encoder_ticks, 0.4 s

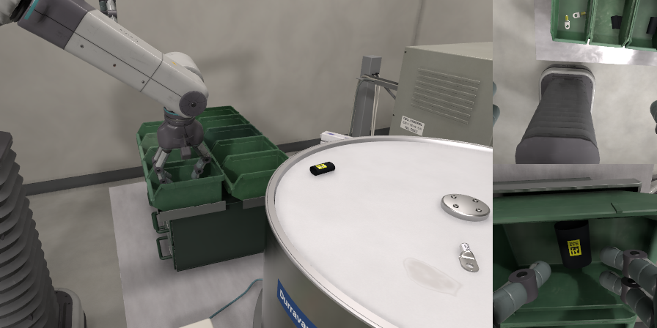R joints -45 134 17 87 -37 51 3, 573 -343 58, 1 25 -97, -100 5 0, 41, tips 0 -30 145, 12 29 147, -12 29 147. L joints 111 8 -70 69 -84 115 -25, 489 -46 368, 0 0 -100, 0 -100 0, 126, tips 0 75 145, 12 -74 147, -12 -74 147. Torso joints 262. Camera 434 -1045 417, 35 84 -42, 92 -38 1
1538,3573,2237,3033,1632,2633,2084,41,0,-30,145,12,29,147,-12,29,147,3305,2136,1253,2834,1094,3360,1767,126,0,75,145,12,-74,147,-12,-74,147,262

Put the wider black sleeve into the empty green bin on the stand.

1653,3563,2221,3030,1635,2741,2091,66,0,-42,145,12,41,147,-12,41,147,3305,2136,1252,2834,1094,3359,1767,126,0,75,145,12,-74,147,-12,-74,147,263
